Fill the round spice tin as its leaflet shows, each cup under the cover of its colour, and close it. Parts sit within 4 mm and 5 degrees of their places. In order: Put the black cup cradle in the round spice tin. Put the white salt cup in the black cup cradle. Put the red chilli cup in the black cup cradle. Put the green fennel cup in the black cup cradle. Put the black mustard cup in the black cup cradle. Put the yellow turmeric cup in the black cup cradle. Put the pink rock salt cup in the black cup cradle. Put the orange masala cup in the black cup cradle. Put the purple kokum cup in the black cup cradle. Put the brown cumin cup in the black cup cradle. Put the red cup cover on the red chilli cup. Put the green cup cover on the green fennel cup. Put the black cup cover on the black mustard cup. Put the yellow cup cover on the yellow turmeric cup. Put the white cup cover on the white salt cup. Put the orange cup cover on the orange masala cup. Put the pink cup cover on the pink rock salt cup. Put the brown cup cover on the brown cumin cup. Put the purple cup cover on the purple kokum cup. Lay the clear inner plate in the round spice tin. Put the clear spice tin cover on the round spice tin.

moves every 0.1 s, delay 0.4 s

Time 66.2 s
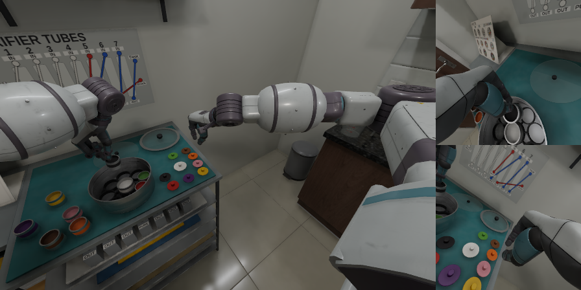C538 R477605393485597519440476576003t521541653i524575655m508554593e617550347 L397606367510599502598490518000t520451653i525434654m509445579e377540263

L500507500
L500503500
Lt504491497
hold
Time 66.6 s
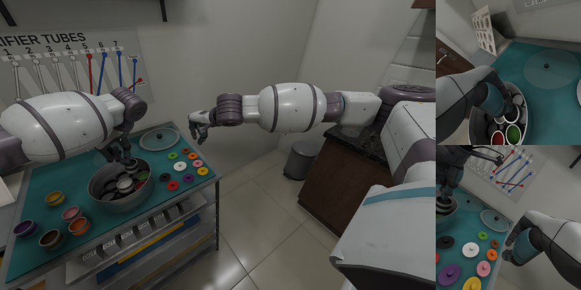C539 R477605393485597519440476576003t521541653i524575655m508554593e617550347 L407615370510599502597490523000t520451653i525434654m509444578e384545270

hold
hold
L498503502500500495500
L497507505500500489500
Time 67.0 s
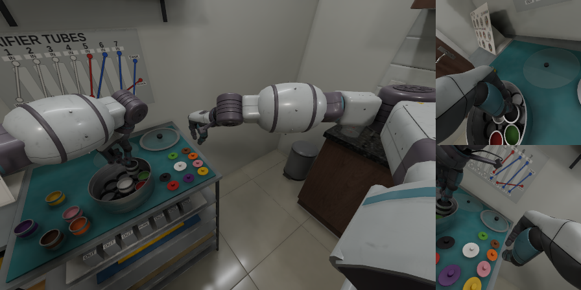C538 R477605393485597519440476576003t521541653i524575655m508554593e617550347 L407617371511599502597489523000t520451653i525434654m509444578e385546271

L496513505500501489500
L497517503500501492500
L499517501
L500514500
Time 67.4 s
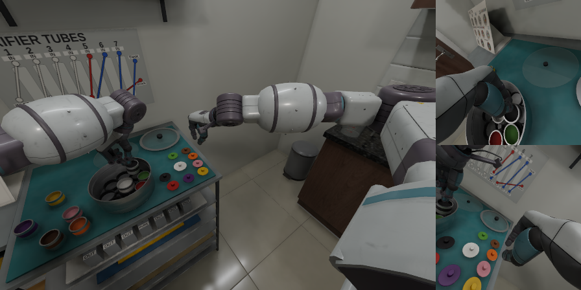C538 R477605393485597519440476576003t521541653i524575655m508554593e617550347 L406617371515599502596485523000t521451653i525434654m509444578e384547271

L501511500
L500511500e501502501
hold
L499503500
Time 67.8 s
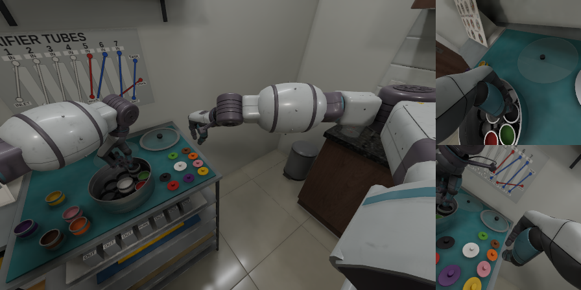C538 R477605393485597519440476576003t521541653i524575655m508554593e617550347 L406623372525597501594476522000t521451653i525434654m509444578e384552269

hold
hold
Lt503493498i500506498
Lt501498499i500502499
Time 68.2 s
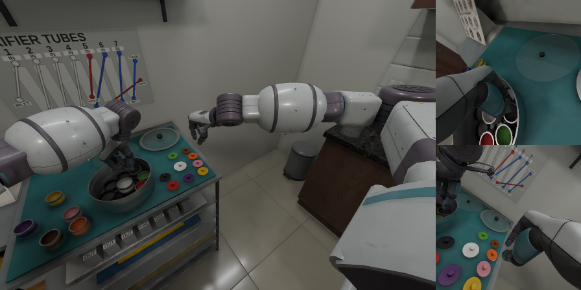C538 R477605393485597519440476576003t521541653i524575655m508554593e617550347 L406627372524597501595476522000t521451653i525434654m509444578e384554269

Lt500501500i500499500
hold
Li500499500
Lt500501500i500499500
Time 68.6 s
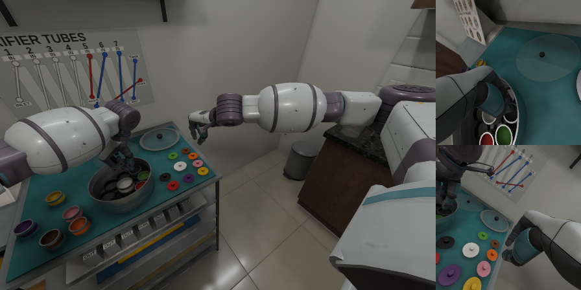C538 R477605393485597519440476576003t521541653i524575655m508554593e617550347 L406628372524597502595476522000t521451653i525434654m509444578e384554269

Lt501503500i500497500
Lt501506500i500494500m500501504
Li499495500m500502509
Lm500502509
L500497500i499498500m500501509
L500486500
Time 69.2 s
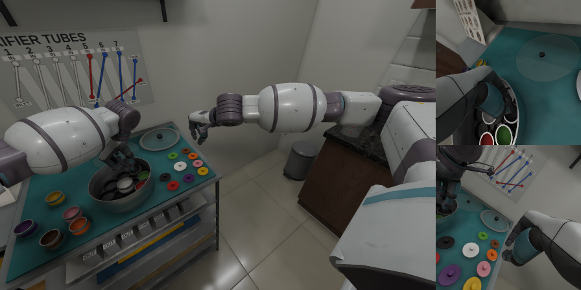C538 R477605393485597519440476576003t521541653i524575655m508554593e617550347 L406628372524597502595476522000t520454653i525431654m509444579e384554269

L497473499500501500500
L487465493500502501500i500500501m500499502
L474464486500504502500i500499500e481477482
L462472480500505503500t500496499i500503499m500500499e476479475
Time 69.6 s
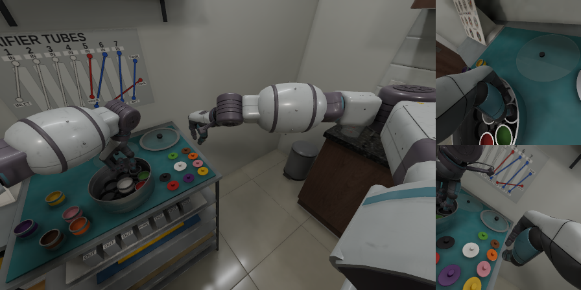C538 R477605393485597519440476576003t521541653i524575655m508554593e617550347 L406627372524597502594476522002t521458653i524426654m509446589e384554269

L454481477500505503500t500501501i500499500m499500501e474484471
L451491476500505503500i500499501e473491466
L449494476500505503500t500502501m500500501e474493465
L450497475500506503500e476495465
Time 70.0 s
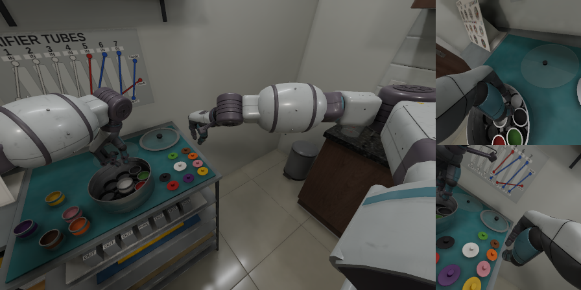C539 R477605393485597519440476576003t521541653i524575655m508554593e617550347 L401615370523597501595477519003t521459653i524425655m509446592e379547265

L450499474500506503500e477496463
L450502474501505503500e479497464
L450505475501505503500e481499465
L450510476501505503500e483502466
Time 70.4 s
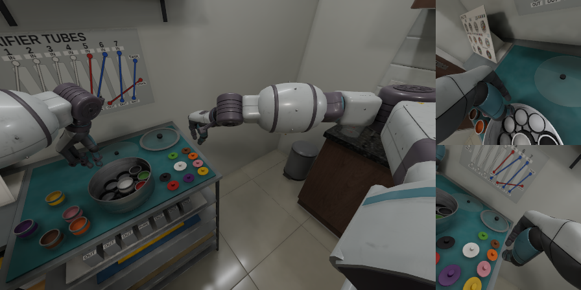C538 R477605393485597519440476576003t521541653i524575655m508554593e617550347 L381609360519598500598482512004t521459654i524424655m508446593e369542253

L454516477501505503500e485506468
L465523482501504503500e489509475
L478525488501503502500
L490522495500502501500
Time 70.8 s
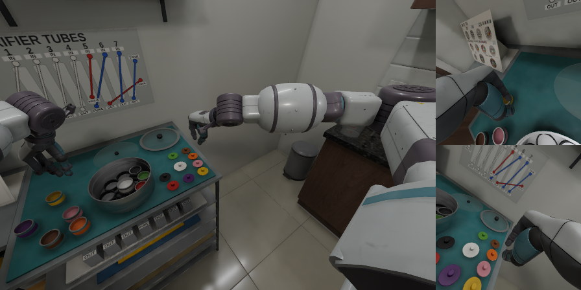C538 R477605393485597519440476576003t521541653i524575655m508554593e617550347 L363610351515599499599485505004t521459654i524425655m509446593e360541238

L497515499
L500508501
L501503500
hold
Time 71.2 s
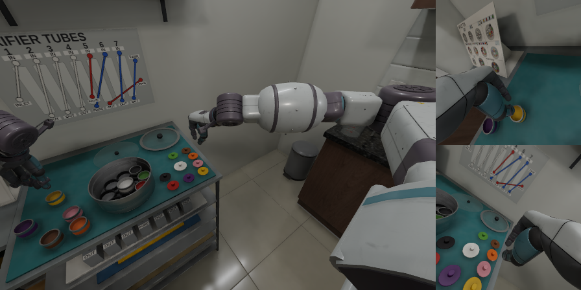C538 R477605393485597519440476576003t521541653i524575655m508554593e617550347 L345618343511599500599489498004t521459654i524425655m509446593e355544228

hold
hold
hold
L500510500
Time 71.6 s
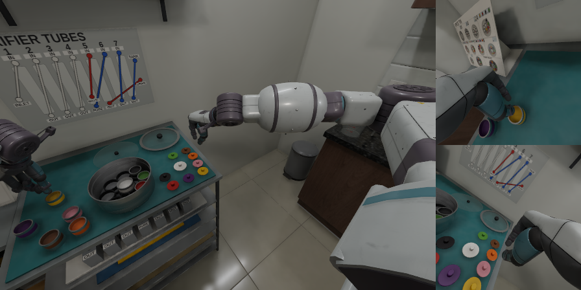C539 R477605393485597519440476576003t521541653i524575655m508554593e617550347 L344622342511599499599489497004t521459654i524425655m509446593e355546228

L500518500
L500521499
L500515500e501504501
hold
hold
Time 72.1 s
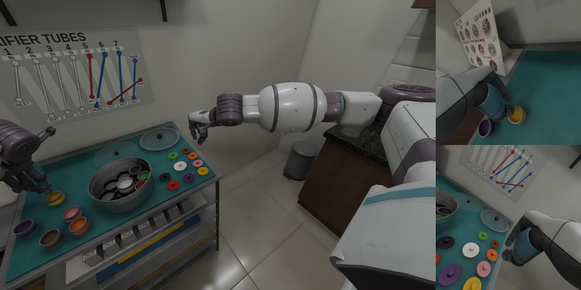C538 R477605393485597519440476576003t521541653i524575655m508554593e617550347 L344623342511599500599489497004t521459654i524425655m509446593e355547228

L500501500
Lt500495500i500505500
Lt500494500i500506500
Lt501493500i501507500
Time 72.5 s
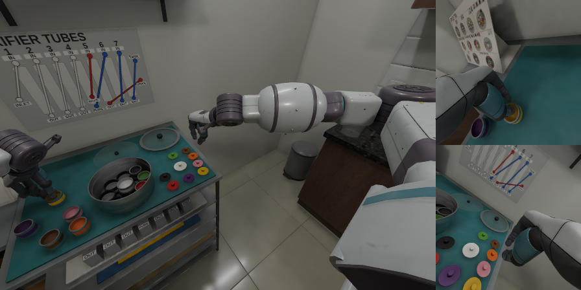C538 R477605393485597519440476576003t521541653i524575655m508554593e617550347 L344630342511599499599489497004t521459654i524425655m509446593e355549228

Lt500493500i501507500
L500494500t500493499
L502481500t501496498i501505498
L509466500500501500500t501493497i501508497m500500496
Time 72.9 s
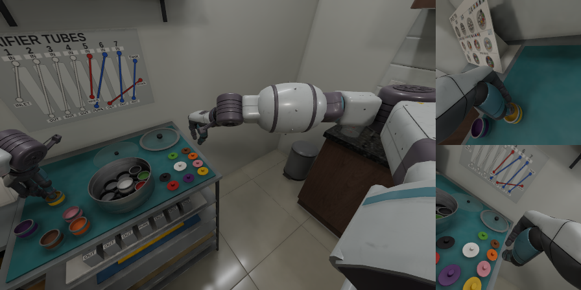C538 R477605393485597519440476576003t521541653i524575655m508554593e617550347 L344630342511599499599489497000t521457654i524428656m509446593e355549229

L521456500500502500500t502490496i502511496e499478499
L534458500t501489496m500500496e500478501
L544465501500502500500m500500496e502482506
L551477501t501490497m500500496e504489510
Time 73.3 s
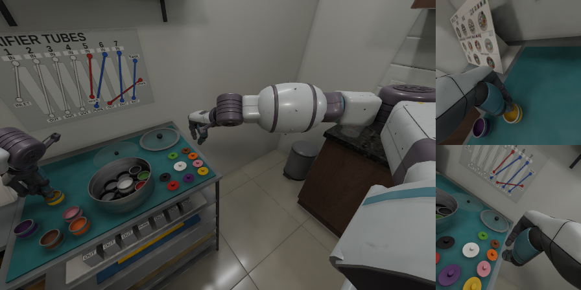C538 R477605393485597519440476576003t521541653i524575655m508554593e617550347 L345628342511599499599489497000t521452654i525432656m509446593e355548228

L555482503499502500500m500500496e506491513
L557488502m500500496e508494518
L558492502499502499500e509496520
L558495502m500500496e510498521
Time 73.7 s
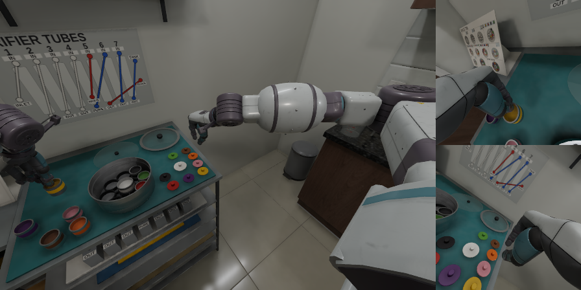C538 R477605393485597519440476576003t521541653i524575655m508554593e617550347 L357610342510599500599490495000t521451653i525433655m509446588e355540228

L558497502500502499500e511499522
L558502501e513502525
L556509501499502500500m500499498e515506527
L547517501e514511524
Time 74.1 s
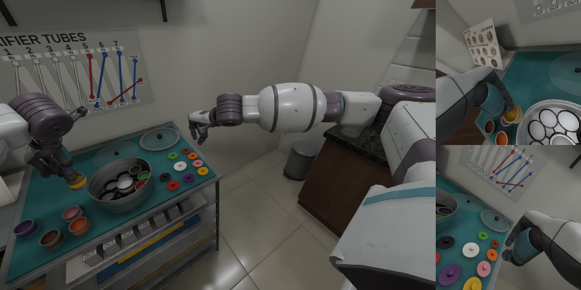C538 R477605393485597519440476576003t521541653i524575655m508554593e617550347 L380605342510599499599490492000t521452653i525433655m509445583e358537234

L533526501e511515518
L518529500499501499500e506516510
L506521500e503511505
L501510500
